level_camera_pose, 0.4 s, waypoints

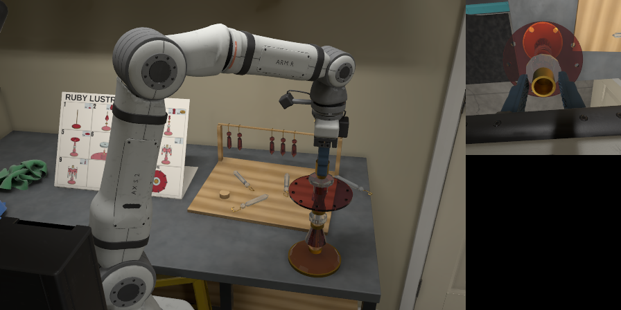R 187 513 872, -1 100 1, 18 -1 98, 40. Camera 1607, -1 49 87, 100 2 0
R547628468499600501518499598040

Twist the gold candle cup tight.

R547628468499600500438499578040
